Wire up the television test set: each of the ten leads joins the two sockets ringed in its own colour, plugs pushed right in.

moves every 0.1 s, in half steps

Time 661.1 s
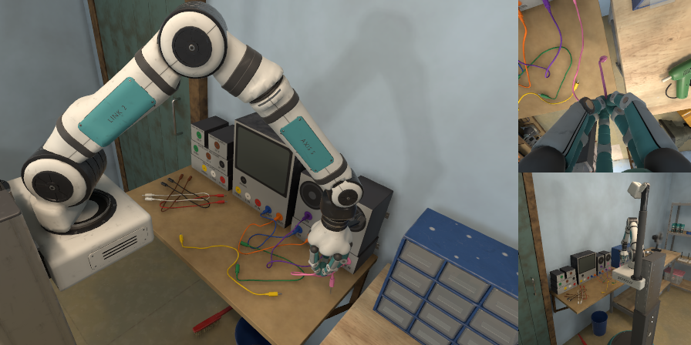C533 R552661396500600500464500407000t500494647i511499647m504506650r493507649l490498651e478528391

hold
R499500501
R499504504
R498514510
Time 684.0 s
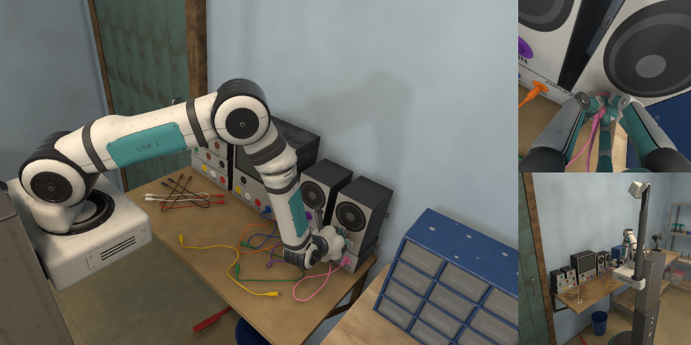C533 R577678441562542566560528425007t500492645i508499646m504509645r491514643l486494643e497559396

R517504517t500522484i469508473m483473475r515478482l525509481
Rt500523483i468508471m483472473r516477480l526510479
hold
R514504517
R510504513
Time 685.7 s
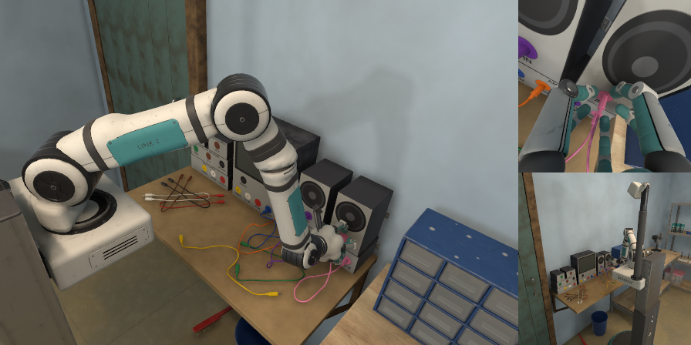C533 R575676439562542566560528425044t500472646i526492646m515522646r480528646l469490646e496557394

R482462484497500503500t500501501i500500501m500499501r500500501l501501501
R472456482494500506500t500502500i499500500r502497500l504502500
R464456482491500508500r503496500l505502500
R465464487488500511500r503496500l505502500
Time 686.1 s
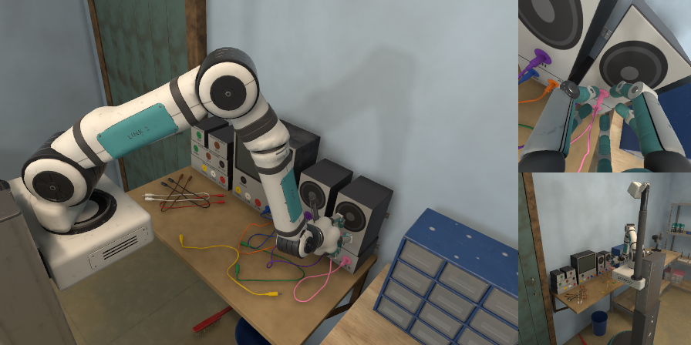C533 R569667435560549563559527424040t500474647i525492647m515521647r482525646l472491647e491545393

R473478492488498511500r503496500
R486488497493498507500i499501500m500499499r500499500l501500500
Ri499500500r502497500l501500500
hold
Rm500501500
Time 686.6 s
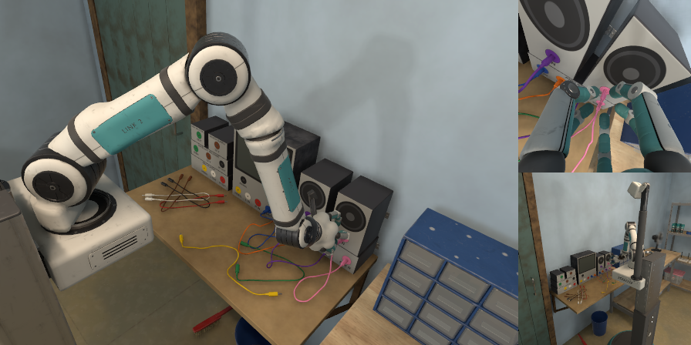C533 R566666435557554562558526423036t500474646i525492647m515520646r484521647l475492647e487539393

hold
hold
R490500498500502500500t500503500i497501500m499498500r502498500l504501500
R479502498t500507500i495502500m497495500r504495500l507502500
R453504506497506500500t500509500i495502500m495492500r503496500l505502500
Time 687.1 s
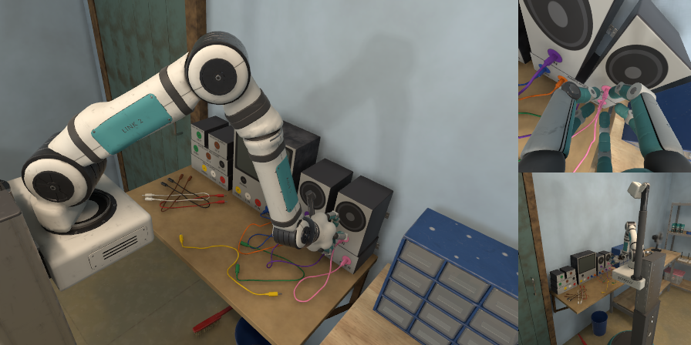C533 R564666434558554561557526422032t500477646i522492647m514520646r486519647l478493647e487539393

R430510520496510501500t500505500i495502500m498496500r503496500l506502500
R414514541496512504500t500504500i495502500m497496500r503496500l505502500
R408518555497514506500t500501499i498501499m499499499r501499499l502501499
R407520565496514504500t500508496i490503494m493491495r506491494l510503494
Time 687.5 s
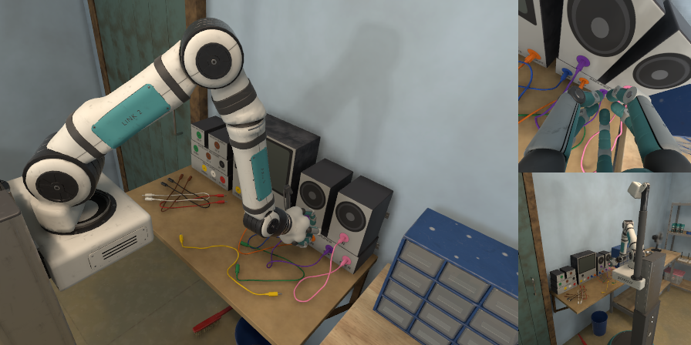C533 R547669442562557554549525417020t500483646i517494647m511514646r489515647l483495647e482535402

R410518568497514503500t500501500i498501500m499499500r501499500l502500500
R412518568497514503500t500503499i494502498m497496498r503495498l506502498
R414520569497514506500t500510494i485505491m491488491r509487491l516505490
R414520572497512506500t500520487i473509479m484477480r517477480l527509479
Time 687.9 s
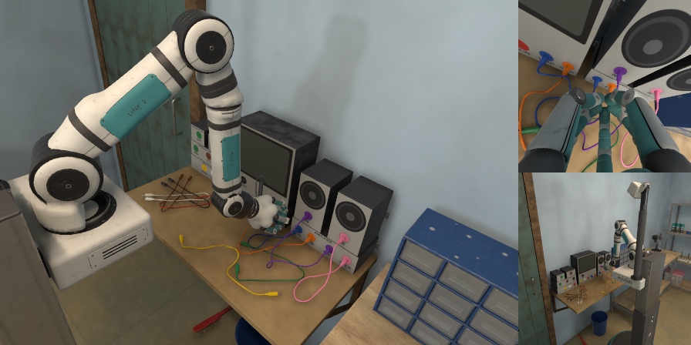C533 R528674457565561546539524411007t500488644i510497644m506509643r493509643l491497644e475535422

R415520573497512503500t500496502i503499502m502503502r498503502l497499502
R418520573499514504500t500496502i503499502m502503502r499503502l497499502
R418520573499514504500i503500502m501502502r499502502l497500502
R418520573499512504500t500498501i505499502m501503502r499502502l495499502
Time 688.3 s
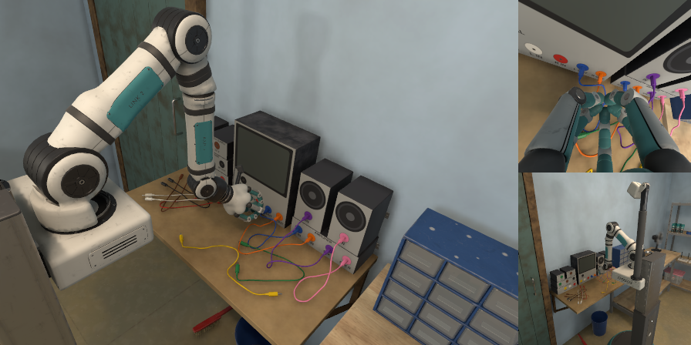C533 R509679474567563538530524408011t500486645i511496645m507510645r493511645l489496645e460538442

R419520575497512506500i504499502r499502502
R421520573497514506500t500499501
R422520575499514504500m501501501
R424522573499512504500t500500501r499500501
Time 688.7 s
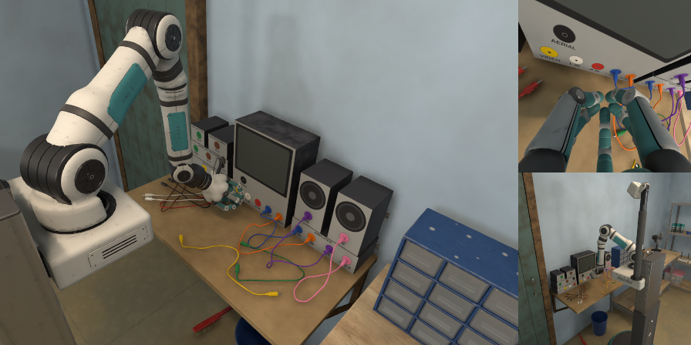C533 R491684491569566530520523405015t500484646i515495646m508513646r492513647l485495646e442542456

R424522573500512506500r499500500
R424522573498514507500m501500500
R424524573498514507500
R425526572500514506500
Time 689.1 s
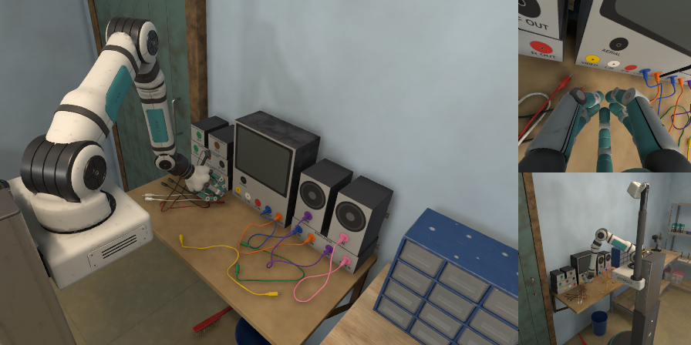C533 R474690508568570522509522403015t500484647i515495646m509513646r491512647l485495646e427548464

R432526568500514506500
R444524557500512506500
R460522542499510504500
R478516524500506503500
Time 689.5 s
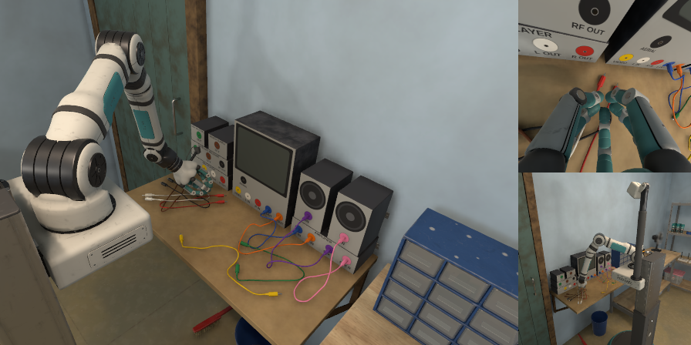C533 R461696521568572515499521402015t500484647i515495646m509513646r491513647l485495646e417557469

R491510511500502503500
hold
hold
hold
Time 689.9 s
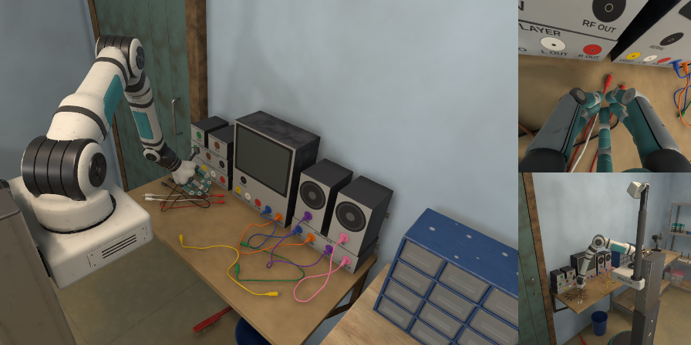C533 R460697523567573514498521402015t500484647i515495646m509513646r491513647l485495646e417559470

hold
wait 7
R501498496
hold
R501498496
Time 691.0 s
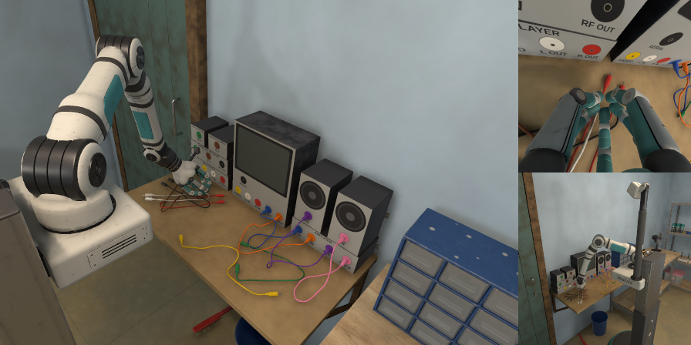C533 R460697522567573514498521402015t500484647i515495646m509513646r491513647l485495646e417559470

hold
hold
R510498499
R521498502
R527500502500498500500
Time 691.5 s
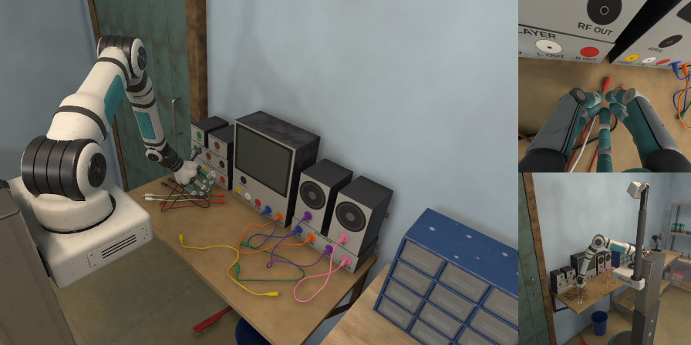C533 R462697523567573514498521402015t500484647i515495646m509513646r491513647l485495646e418559470

R528502503
R530502505501496499500
R530504505
R530506502501498501500
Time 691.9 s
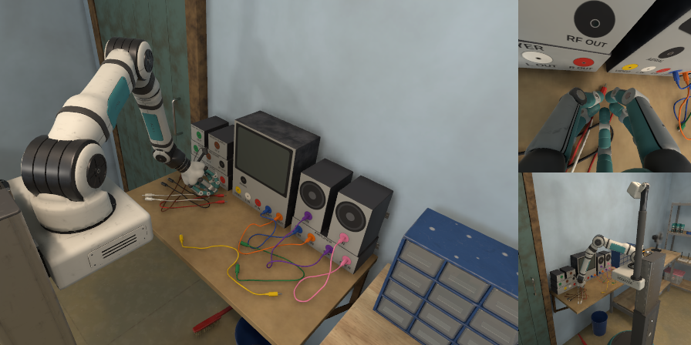C533 R469698524567572516500521402015t500484647i515495646m509513646r491513647l485495646e423561470

R527506502501498501500
R524506502500496500500
R518508502
R513508502
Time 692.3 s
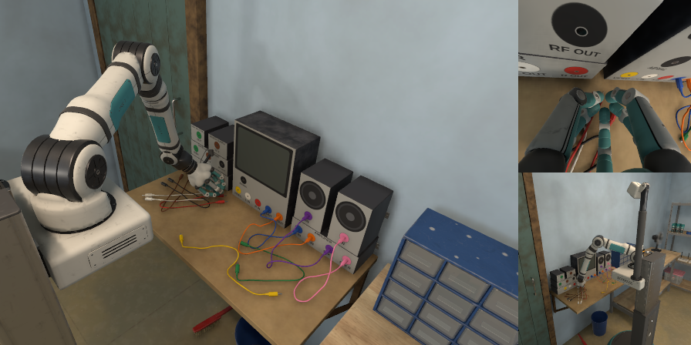C533 R474701525566573517502521402015t500484647i515495646m509513646r491513647l485495646e426563471

R507510499
R503514497
R500514497
R500514497
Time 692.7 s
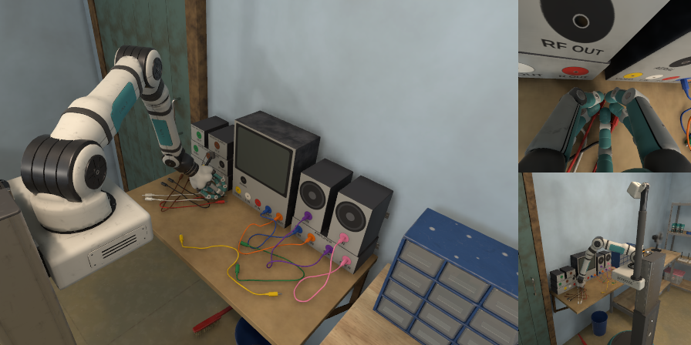C533 R475704526566573517502521402015t500484647i515495646m509513646r492513646l486494646e427566471

R501516496
R501514496l499503501
R500510497r495499501
Rl496504502
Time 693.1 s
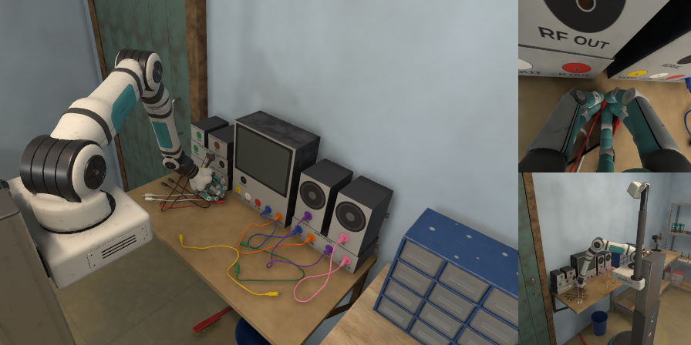C533 R475706526566573517502521402015t500484647i515495646m510513647r496513645l488492646e427568472

Rr493500502
R501506496r492500503l495505502
Rl494506502
Rr491500503
R501508496r490500503l493507502
R501510496r489499503
R501510496l492508502
R501510496r488499503
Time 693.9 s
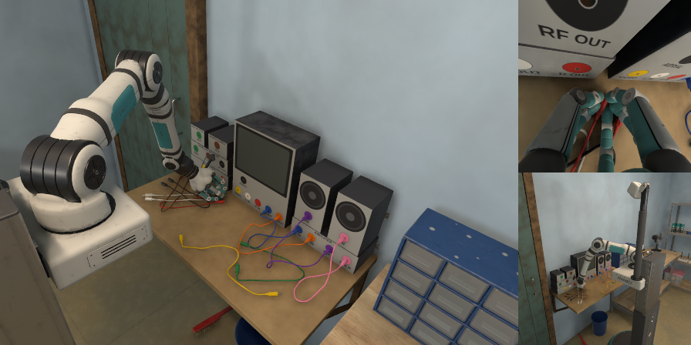C533 R475706526567573517502521402015t500484647i515495646m510513647r495514646l488492646e427568472

Rr487499504l491509503
Rr486499504
Rl490510503
Rr485498503l490510503
Rl490511503
R501504496r484497503l489511503
R501498496r483497503l489512502
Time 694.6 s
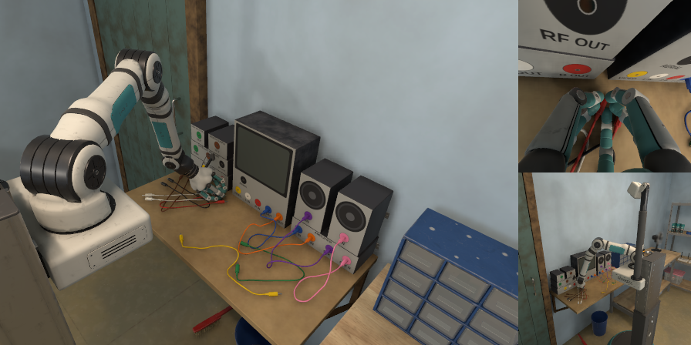C533 R475705526567573517502521402017t500484647i515495646m510513647r493516647l485494647e427568472

R502490493r483495502
R499480493500498500500l491511501
R493470493500492500500r488493499l495511500
R486464494500484500500r493492498l500510498
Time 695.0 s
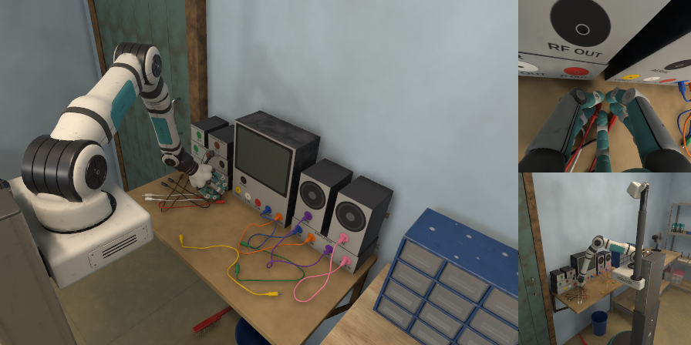C533 R474700526566573520506521402023t500484647i515495646m510513647r480518651l473497651e427563471

R477464497501474499500r497489496l505510496
R473472501501466499500r499487495l508510495
R474482502501462499500r501486494l510510495
R477488505501462499500r502485494l511509494
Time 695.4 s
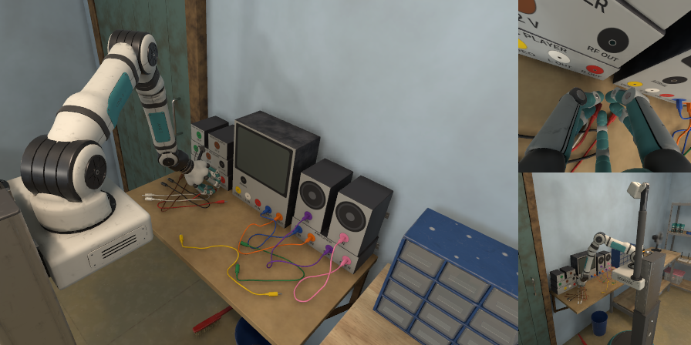C533 R468695527559572537532522408022t500484647i515495646m510513647r482517650l475496650e426555468

R486494514501464499500r504485493l513509493
R495498521501466499500r505485493l513509493
R508502526501474499500r505485493l513509493
R516504526501482499500r504485493l513510493
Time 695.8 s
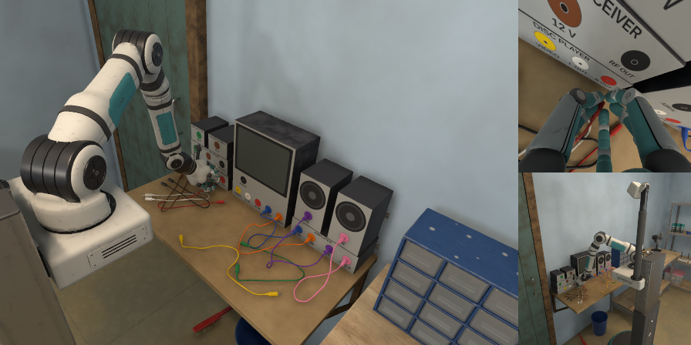C533 R468696533550571550552522417018t500484647i515495646m510513647r488515648l482494648e429555467

R514504517r503485493l512510493
R507500507r502485493l511511493
R504498501
Rr501486494l508513493
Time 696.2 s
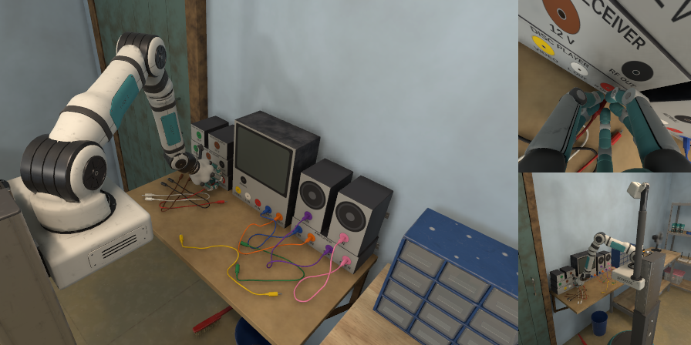C533 R470696535549570551554522418016t500484647i515495646m510513647r491514647l486493646e431556467

hold
Rr500485494
Rl506514494
R500498497500498500500
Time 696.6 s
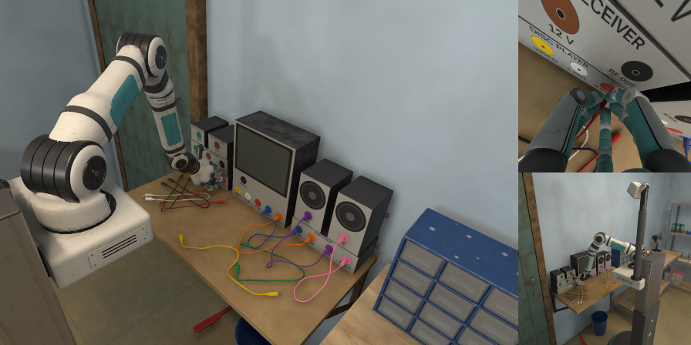C533 R470696535549570551554522418016t500484647i515495646m510513647r492514647l487493646e431557467

Rl505515495
Rr499484493
Rr498484493
Rl505516494
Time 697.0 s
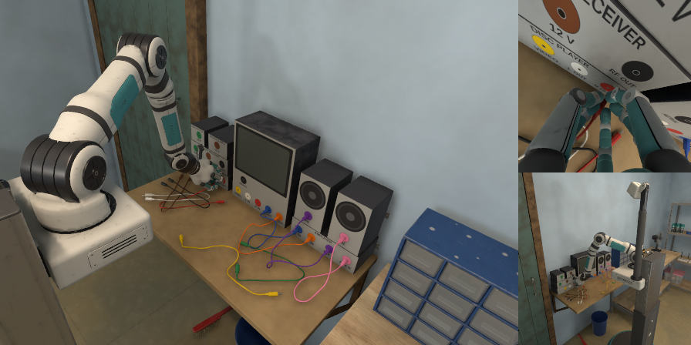C533 R470696535549571551554522419016t500484647i515495646m510513647r492514647l486493646e432556467

hold
Rr498484493l504516494
R500496497r498483493l504517494
R501496501500492500500
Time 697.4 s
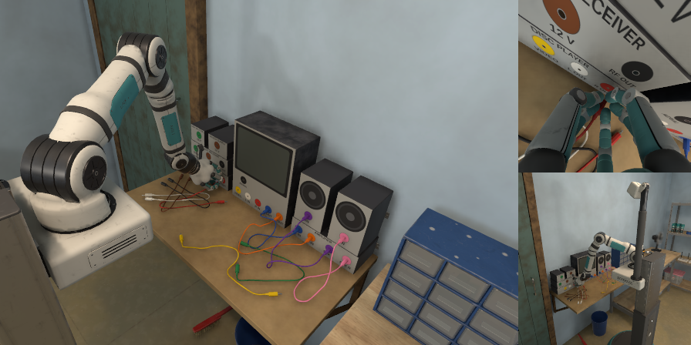C533 R470696535548571552555522419016t500484647i515495646m510513647r491514647l485494646e432556467

R504496504500486503500r498483493
R507498504500490503500l505517494
R506498503500496500500
R504498504r497482492l505518494
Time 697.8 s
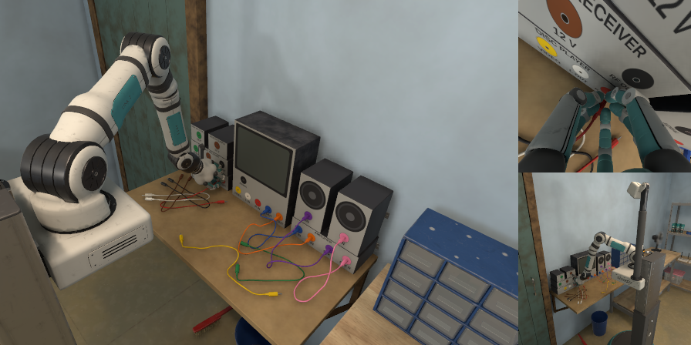C533 R471696537545571554560522423016t500484647i515495646m510513647r491514647l485494647e434556467

R504498504
R504498501
R504498499r498481492
Rl506518493
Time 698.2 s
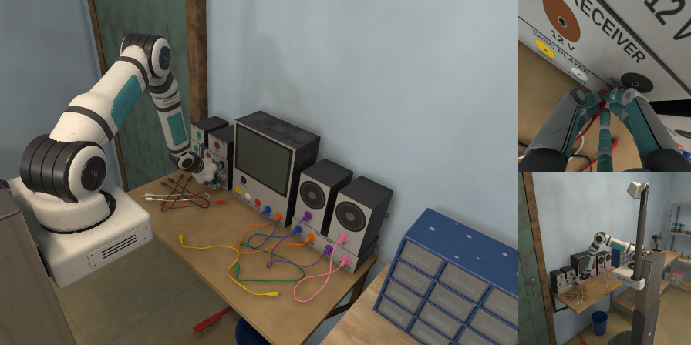C533 R471696538545571554560522423017t500484647i514495646m510513647r491514647l484494647e434557467

Rr498480491
R501498499
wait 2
Ri502501502r498479491l506519493
R501498499i503501502
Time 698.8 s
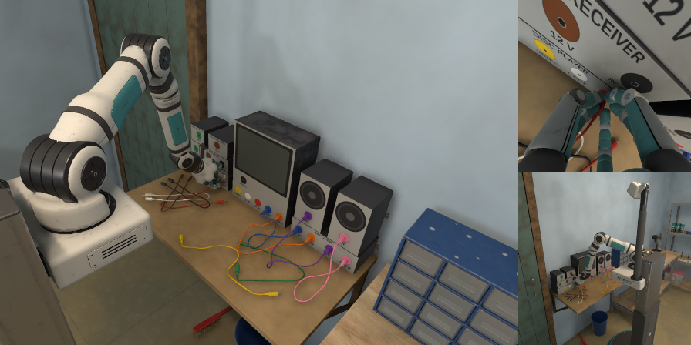C533 R471696538545571554560522423017t500484647i514495646m510513647r490514647l484494647e434557467

Rr499479490l506519492
R501498499501500499500r499478490l507519492
R500498497510500493500i503500501
R497498494516500488500i504500501
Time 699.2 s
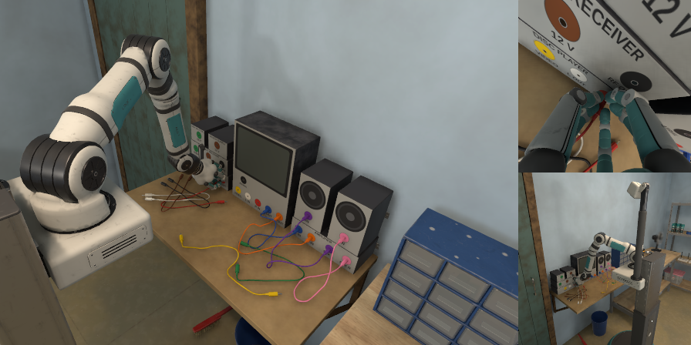C533 R472696538547567558560523424017t500484647i515496647m510513647r490514647l484494647e434558467

R497498494519500485500i502500500r499478489
R497496494520500483500i499500499r499477489l508519491
R499496496517500486500
R500496497511500492500r500477488l509520491
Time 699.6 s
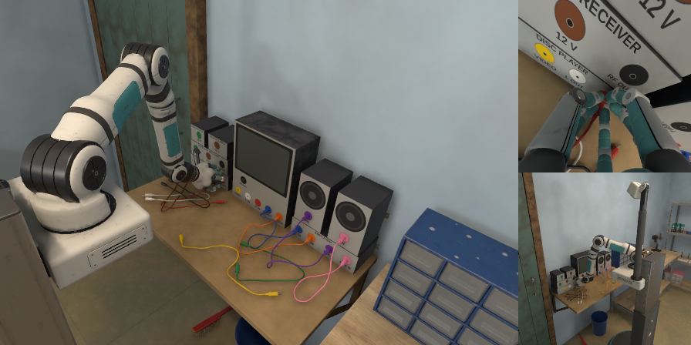C533 R471696537553554565563526427017t500484647i516496647m510513647r489515648l483494648e432563470

R504496501507500496500r501476488
R507496504r502476487l510520490
R508496506
R508494506l511520490
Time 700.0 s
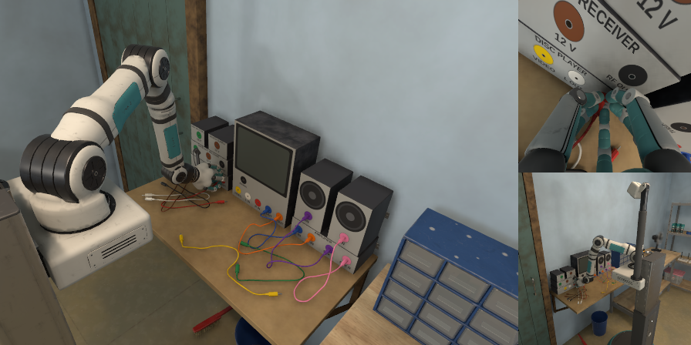C533 R472696537554552566563527427018t500484647i515496647m510513647r489515648l483494648e432564470

Rr503475486l511520489
Rl512520489
hold
Rr504475485l512521489
Rr504474485l513521488
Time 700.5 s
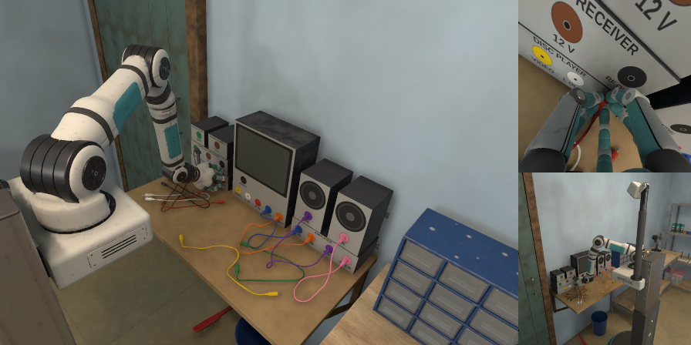C533 R472695538554552566563527427017t500484647i515496647m510513647r489515648l483494647e433564470

hold
Rr505474484
Rl514521488
Rt500503500i498500500m499498500r503486493l507511495
R501496501504504496500t500505500i495501500m497496500r502495498l503504498
R500498497507506493500t500497500i502499500m501502500r501497498l501502499
R500498497509506492500t500492500i506498500m504505500r498500498l497501498
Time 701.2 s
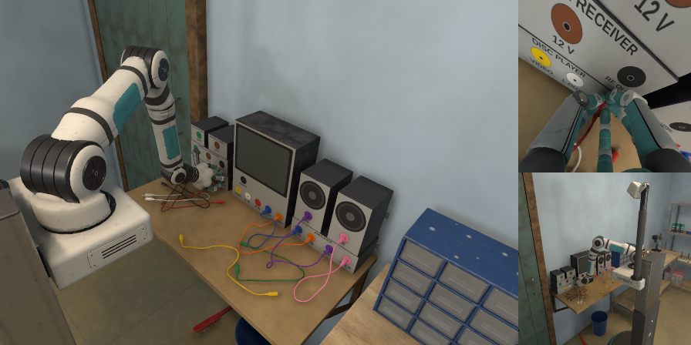C533 R472695538556549566562527427014t500487647i513496647m508511647r490515647l483494647e431566471

R499498496509508492500t500488500i510496500m506509500r494504498l493500498
R499498496509506492500t500489499i512496500m507510500r491508498l489499498
R499496496506504494500t500492500r491509499l488499499
R499494496503502497500i508498500r493508500l490498500
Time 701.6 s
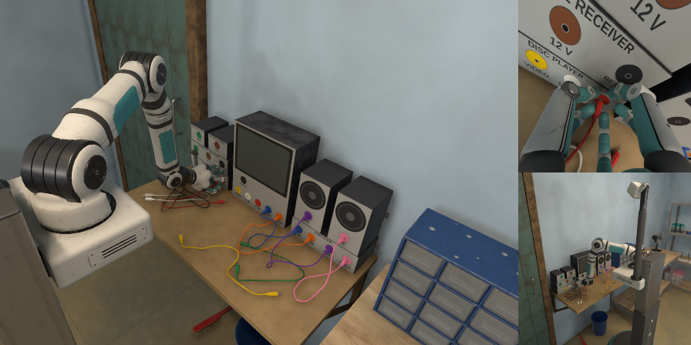C533 R472695538562543566560528425037t500473646i523492646m515521646r483521645l474493645e429569472

R499494496501502499500i506498501r499503502l496499501
R499494496i506498501l501499502
R497496494r502499501l503499501
R495498491r502499500
